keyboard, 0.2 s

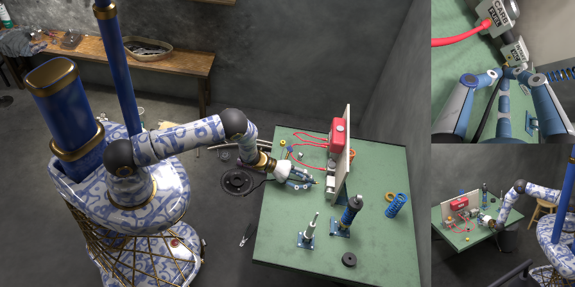R 358 1221 819, 92 32 -25, -7 -48 -88, 3, tips 0 -10 147, 9 6 146, -6 6 147. Base. Camera 1923, 0 77 64, 100 0 0

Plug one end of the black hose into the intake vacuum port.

> d9 f1 s3 k1 e1 x3
